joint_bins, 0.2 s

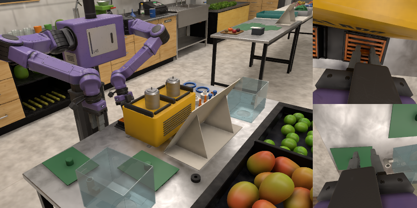R joints 119 68 43 107 -62 -80 -38, 466 -354 166, 0 1 -100, 100 9 0, 30. L joints 89 -2 54 107 -103 -74 145, 347 -64 48, 33 -5 -94, -1 -100 5, 23. Torso joints 786. Base. Camera 1255 -886 718, -58 68 -45, 77 64 -4

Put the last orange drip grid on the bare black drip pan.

128 128 128 128 128 128 128 81 126 126 129 119 141 129 115 0 128 128 128 128
